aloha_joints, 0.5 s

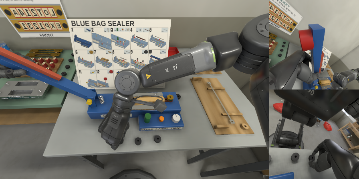R joints 116 16 -112 111 -42 54 102, 293 34 19, 0 0 -100, -85 52 0, 10, tips 16 28 124, 15 63 125, 7 44 66, -10 42 59, -21 41 53. L joints 99 97 -85 117 163 -36 11, 432 270 242, -3 -99 -17, -100 3 0, 16, tips 15 -25 124, 15 -66 126, 6 -45 62, -10 -43 55, -22 -41 51. Torso joints 172. Base. Head -4 40. Camera 166 -3 447, 64 -6 -77, -7 -100 1
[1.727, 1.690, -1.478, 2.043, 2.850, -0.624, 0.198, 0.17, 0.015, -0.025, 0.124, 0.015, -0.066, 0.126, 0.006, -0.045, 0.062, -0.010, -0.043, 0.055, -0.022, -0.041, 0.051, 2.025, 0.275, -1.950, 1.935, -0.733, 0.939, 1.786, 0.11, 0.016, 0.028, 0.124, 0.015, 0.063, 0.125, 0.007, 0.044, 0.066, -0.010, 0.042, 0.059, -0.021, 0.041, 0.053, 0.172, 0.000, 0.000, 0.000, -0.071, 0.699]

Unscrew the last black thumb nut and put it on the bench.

[1.727, 1.690, -1.476, 2.043, 2.849, -0.625, 0.201, 0.01, 0.017, -0.040, 0.121, 0.017, -0.051, 0.122, 0.006, -0.045, 0.062, -0.010, -0.043, 0.055, -0.021, -0.041, 0.051, 2.024, 0.275, -1.951, 1.935, -0.734, 0.938, 1.785, 0.16, 0.015, 0.024, 0.125, 0.015, 0.067, 0.125, 0.007, 0.044, 0.064, -0.010, 0.043, 0.057, -0.021, 0.041, 0.053, 0.172, 0.000, 0.000, 0.000, -0.070, 0.699]
